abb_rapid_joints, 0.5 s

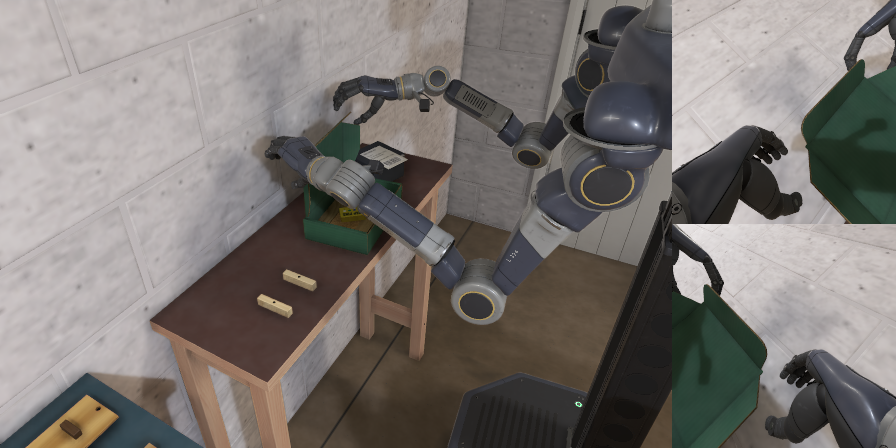R joints 42 37 -40 88 62 -41 -41, 660 -198 218, 67 25 -70, 59 41 70, 56, tips 15 11 124, 21 82 125, 4 82 126, -12 83 122, -28 84 109. L joints 9 31 -9 89 44 -45 -41, 663 112 218, 66 -26 -70, -58 42 -70, 56, tips 15 -11 124, 21 -82 125, 4 -82 126, -12 -83 122, -28 -85 109. Torso joints 620. Base. Camera 148 944 767, 36 -73 -58, -91 -42 -4
T_ROB_R: MoveAbsJ [41.6,37.1,-39.6,87.8,62.2,-40.7,-40.9], vmax, fine, tool0;
T_ROB_R: g_MoveTo 55.5;
T_ROB_R: Set_thumb [15.3,11.4,124.4];
T_ROB_R: Set_index [21.3,81.8,125.4];
T_ROB_R: Set_middle [4.3,82.0,125.6];
T_ROB_R: Set_ring [-12.3,83.2,121.6];
T_ROB_R: Set_little [-27.6,84.5,109.1];
T_ROB_L: MoveAbsJ [8.7,30.6,-8.5,89.2,43.5,-45.4,-41.0], vmax, fine, tool0;
T_ROB_L: g_MoveTo 55.8;
T_ROB_L: Set_thumb [14.8,-11.3,124.3];
T_ROB_L: Set_index [20.7,-82.0,125.4];
T_ROB_L: Set_middle [4.3,-82.3,125.7];
T_ROB_L: Set_ring [-12.3,-82.7,121.8];
T_ROB_L: Set_little [-27.6,-84.6,109.2];
Set_torso [620.2];
Set_base [0.0,0.0,0.0];

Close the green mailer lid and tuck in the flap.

T_ROB_R: MoveAbsJ [42.0,36.1,-43.0,87.7,68.3,-41.9,-56.9], vmax, fine, tool0;
T_ROB_R: g_MoveTo 55.4;
T_ROB_R: Set_thumb [15.3,11.8,124.7];
T_ROB_R: Set_index [21.2,81.3,125.7];
T_ROB_R: Set_middle [4.3,81.8,125.5];
T_ROB_R: Set_ring [-12.3,83.7,121.8];
T_ROB_R: Set_little [-28.4,84.0,109.4];
T_ROB_L: MoveAbsJ [9.4,29.5,-12.7,88.7,48.8,-46.3,-54.9], vmax, fine, tool0;
T_ROB_L: Set_thumb [15.1,-11.9,124.4];
T_ROB_L: Set_index [20.7,-81.6,125.4];
T_ROB_L: Set_ring [-12.3,-83.3,121.8];
T_ROB_L: Set_little [-27.5,-84.6,109.0];
Set_base [-0.1,0.1,0.0];
